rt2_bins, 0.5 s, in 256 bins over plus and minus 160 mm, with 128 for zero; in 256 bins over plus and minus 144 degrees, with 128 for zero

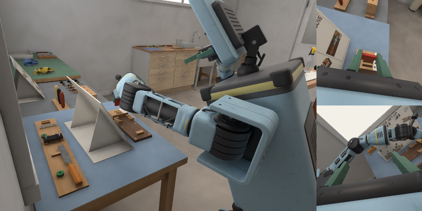R 368 -72 418, 40 84 -37, 78 -52 -34, 110. L 775 8 126, 74 -19 -65, -25 -97 -1, 35. Base. Camera -69 732 567, 56 -73 -39, -78 -63 7

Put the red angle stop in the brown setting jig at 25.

0 128 128 128 128 128 128 0 130 123 110 128 128 128 196 128 128 128
